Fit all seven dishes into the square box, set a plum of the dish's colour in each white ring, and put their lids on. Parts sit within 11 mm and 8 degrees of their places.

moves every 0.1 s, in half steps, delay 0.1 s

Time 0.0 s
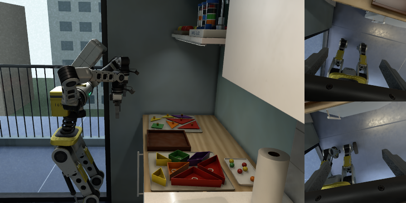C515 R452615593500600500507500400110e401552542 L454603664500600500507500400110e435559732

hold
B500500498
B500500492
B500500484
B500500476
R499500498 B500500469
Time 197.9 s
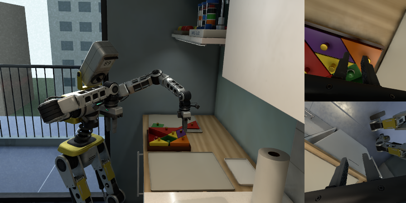C515 R451618538500600500421500561031e400577488 L552645616506600500512500401026e507573672

L534498595501500487500
L533500596501502487500
L533500596502502489500
L533500596502500489500
L533500596502500489500
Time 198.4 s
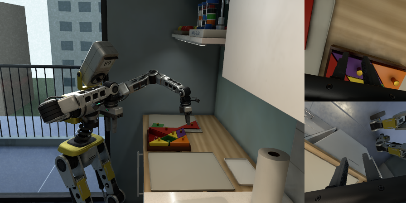C515 R451618538500600500421500561031e400577488 L561645643517598501510500401029e500577691

L531502597502502489500
L533504596501502487500e473538549
L532510594501500487500
L531520593502500489500
L531532590502500489500
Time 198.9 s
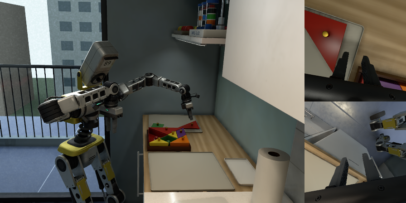C515 R451618538500600500421500561031e400577488 L570646669528596502509499400029e493585704

L528540582502502489500
L522542565502502489500
L516538545502500492500
L507522522
hold
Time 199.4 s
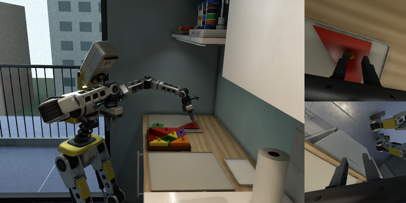C515 R451618538500600500421500561031e400577488 L577656689537593503508500400029e489592710

hold
hold
hold
L500522500
L498542501
L498544501500498500500
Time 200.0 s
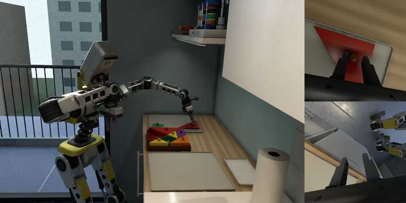C515 R451618538500600500421500561031e400577488 L577658689537593503508500400029e489592709

L500530500
L500516500
hold
hold
L500498500499500498471
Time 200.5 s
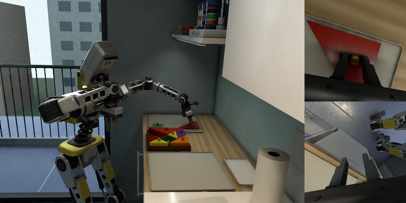C515 R451618538500600500421500561031e400577488 L576665690537593504509500400029e490593708

hold
L500500500500500500500
hold
hold
hold
L500484500
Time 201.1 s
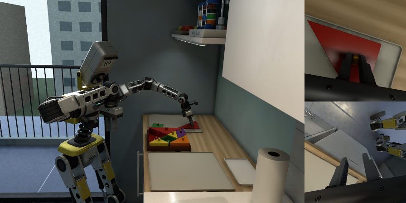C515 R451618538500600500421500561031e400577488 L577665690538593503509500400016e490593708

L500466500
L502446499
L498432497
L487420487499490503500
L472418476499480503500
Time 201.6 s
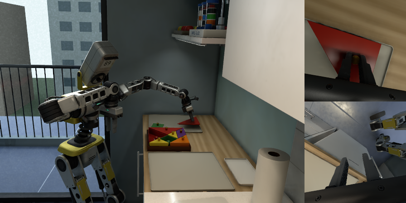C515 R451618538500600500421500561031e400577488 L576655689538593503509500400016e488592710

L452438453499476503500
L432466435499474503500
L422488427499474503500
L421498425499476503500
L420502424499476503500
